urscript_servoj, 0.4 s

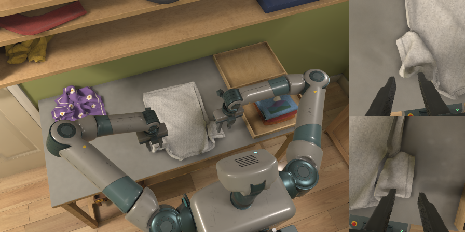R joints 88 43 -95 129 -95 85 -94, 462 -169 868, 0 2 -100, 1 -100 -2, 44. L joints 112 37 -125 128 91 -61 86, 473 175 869, 0 -3 -100, 1 -100 3, 44. Torso joints 651. Base. Camera -108 260 2191, 47 -15 -87, -31 -95 -1
servoj([1.5431, 0.7469, -1.6582, 2.2553, -1.6555, 1.4849, -1.6428]) # right
rq_move(167) # right
servoj([1.9520, 0.6484, -2.1804, 2.2266, 1.5964, -1.0712, 1.4933]) # left
rq_move(168) # left
set_torso([0.651])
set_base([0.000, 0.000, 0.0000])

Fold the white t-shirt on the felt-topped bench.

servoj([1.4524, 0.7569, -1.6881, 2.2195, -1.7580, 1.4189, -1.6776]) # right
rq_move(185) # right
servoj([1.8543, 0.6694, -2.2060, 2.1796, 1.4978, -1.0108, 1.4729]) # left
rq_move(186) # left
